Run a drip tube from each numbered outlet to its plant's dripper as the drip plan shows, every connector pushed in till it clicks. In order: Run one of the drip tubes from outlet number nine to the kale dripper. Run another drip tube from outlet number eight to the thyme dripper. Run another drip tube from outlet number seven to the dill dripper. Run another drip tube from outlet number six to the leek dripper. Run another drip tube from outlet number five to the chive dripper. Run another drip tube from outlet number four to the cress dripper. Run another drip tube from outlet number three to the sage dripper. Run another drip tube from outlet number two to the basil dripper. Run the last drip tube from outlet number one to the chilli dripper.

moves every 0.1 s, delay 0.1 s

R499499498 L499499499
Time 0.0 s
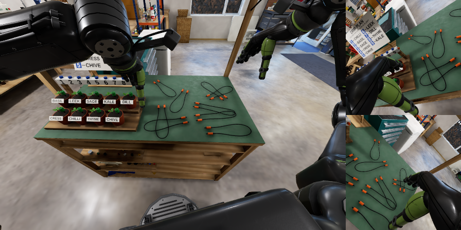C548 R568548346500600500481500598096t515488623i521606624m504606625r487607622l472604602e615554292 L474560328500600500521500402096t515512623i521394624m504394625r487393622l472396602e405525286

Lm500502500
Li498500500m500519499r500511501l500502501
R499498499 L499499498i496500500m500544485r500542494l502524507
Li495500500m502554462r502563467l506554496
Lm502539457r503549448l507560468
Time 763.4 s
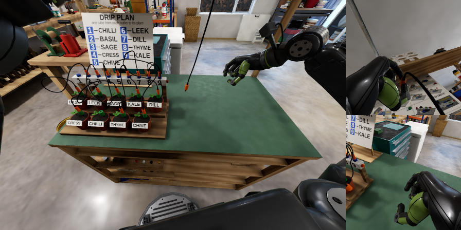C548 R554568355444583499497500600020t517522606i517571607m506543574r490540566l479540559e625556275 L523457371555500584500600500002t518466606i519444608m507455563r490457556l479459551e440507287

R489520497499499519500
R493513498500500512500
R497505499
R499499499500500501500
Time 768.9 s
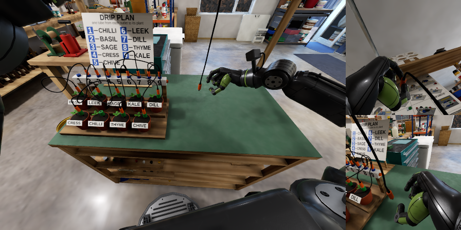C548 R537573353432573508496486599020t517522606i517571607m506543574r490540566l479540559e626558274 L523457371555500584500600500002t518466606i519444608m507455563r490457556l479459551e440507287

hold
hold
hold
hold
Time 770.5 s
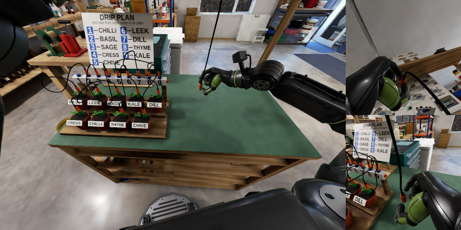C548 R529573353432573509496484599020t517522606i517571607m506543574r490540566l479540559e623560280 L523457371555500584500600500002t519466606i518444608m507455563r490457556l479459551e440507287

hold
hold
hold
Rt500505500i500495500
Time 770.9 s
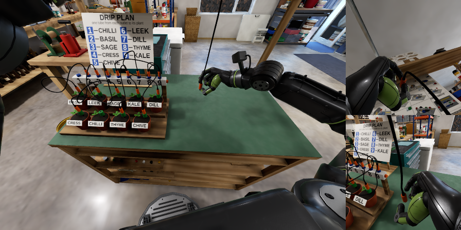C548 R529573353432573509496484599020t517522606i517571607m506543574r490540566l479540559e622561280 L523457371555500584500600500002t519466606i518444608m507455563r490457556l479459551e440507287

R498499498
Ri500495500
Rt500502500i500495500
Rt500502500i500495500
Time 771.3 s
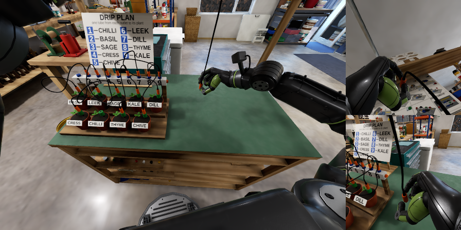C548 R529573353432573509496484599012t517527607i517566608m506543574r490540566l479540559e622561280 L523457371555500584500600500002t519466606i518444608m507455563r490457556l479459551e440507287

R499499499t501502500i501495500
Rt501503500i501495500
Rt500504500i500495500
Rt500504500i500495500
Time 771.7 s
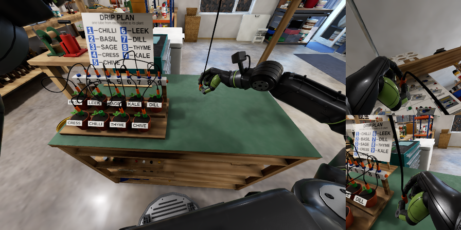C548 R529573353432573509496484599005t518531607i518559608m506543574r490540566l479540559e622561281 L523457371555500584500600500002t519466606i518444608m507455563r490457556l479459551e440507287

Rt500504500i501495500
Rt500500499i500499499
Rt500502497i500497497m500500499r500500499l500500499
Rt501506496i501494496m500500497r500500497l500500497
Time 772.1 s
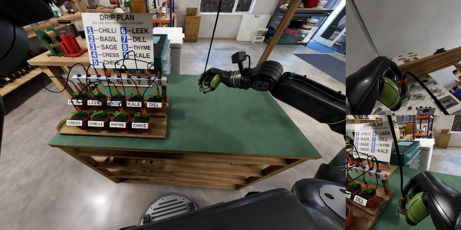C548 R529573353432573509496484599003t517532607i519557608m506543574r490540566l479540559e622561281 L523457371555500584500600500002t519466606i518444608m507455563r490457556l479459551e440507287

Rt501507497
Ri501493497m500500497r500500497l501501498
Rt500506498i501492497m500500497r500500497l501501498
Rm500500497l501501498
Rm500500497r500500497l500500498
